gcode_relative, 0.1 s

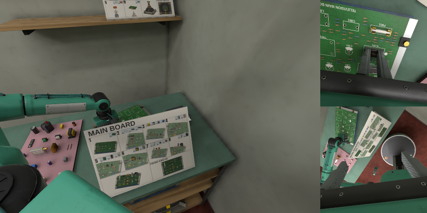R 459 76 1499, 8 18 -98, -4 -98 -19, 110. L 454 514 834, 0 0 -100, -89 46 0, 14. Base. Camera 130 41 1442, 68 35 -65, 45 -89 0

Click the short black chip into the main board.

T1 G91 G1 X-0.6 Y-0.5 Z0.2
T2 G91 G1 X-0.3 Y0.0 Z-5.1
